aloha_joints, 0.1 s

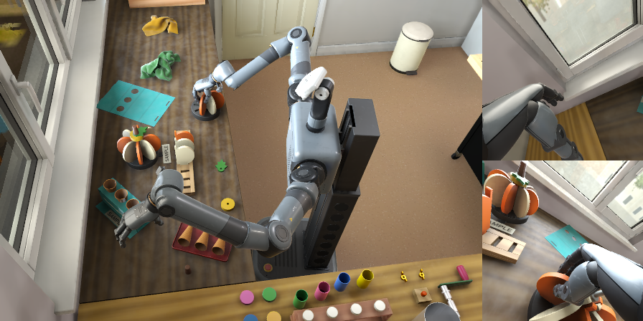R joints 83 112 -108 126 54 -34 62, 522 -423 130, 3 1 -100, 99 -14 3, 13, tips 17 31 124, 25 61 125, 6 60 124, -14 43 57. L joints 77 87 -40 70 -106 90 -156, 602 452 426, 0 0 -100, -91 -42 0, 96, tips 17 13 122, 29 -106 123, 6 -107 125, -18 -107 121. Torso joints 612. Base. Camera 306 1055 1541, 1 -62 -78, -100 -4 3
[1.344, 1.520, -0.698, 1.225, -1.846, 1.573, -2.731, 1.00, 0.017, 0.013, 0.122, 0.029, -0.106, 0.123, 0.006, -0.107, 0.125, -0.018, -0.107, 0.121, 1.457, 1.962, -1.883, 2.200, 0.934, -0.597, 1.081, 0.13, 0.017, 0.031, 0.124, 0.025, 0.061, 0.125, 0.006, 0.060, 0.124, -0.014, 0.043, 0.057, 0.612, 0.000, 0.000, 0.000]

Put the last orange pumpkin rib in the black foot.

[1.344, 1.520, -0.698, 1.225, -1.846, 1.573, -2.730, 1.00, 0.017, 0.013, 0.122, 0.029, -0.106, 0.123, 0.006, -0.107, 0.125, -0.018, -0.107, 0.121, 1.457, 1.962, -1.883, 2.200, 0.934, -0.597, 1.081, 0.22, 0.017, 0.027, 0.124, 0.025, 0.065, 0.125, 0.006, 0.064, 0.124, -0.014, 0.042, 0.062, 0.612, 0.000, 0.000, 0.000]
